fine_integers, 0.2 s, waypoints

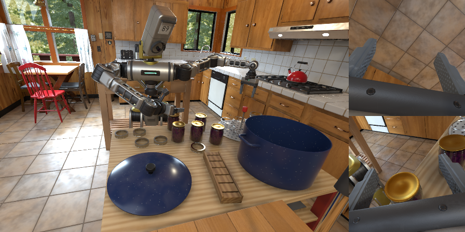R 339 141 150, -73 63 -26, 66 75 0, 88. L 17 707 146, -1 0 -100, -84 -55 0, 85. Base. Camera 1196 54 482, -91 9 -41, 8 100 5
33941,14140,15045,-6513,-17463,-5033,8790,1661,70658,14630,27635,-14892,-73,8481,0,0,0

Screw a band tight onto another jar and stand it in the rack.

33971,14089,15046,-6520,-17457,-5048,8790,1816,70595,14623,27627,-14895,-108,8481,-1,-1,192
